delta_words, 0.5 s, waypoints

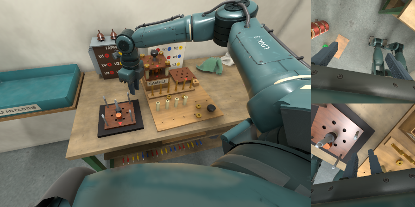R -93 382 432, 0 100 0, 43 0 90, 24. L -468 200 1, 0 100 0, 87 0 50, 110. Base. Head -30 48. Camera 513, 0 74 67, 100 0 0

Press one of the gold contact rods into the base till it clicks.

R right 44 down 3 away 42 tipnear 1 cw 32 open 1 L right 0 B500500500
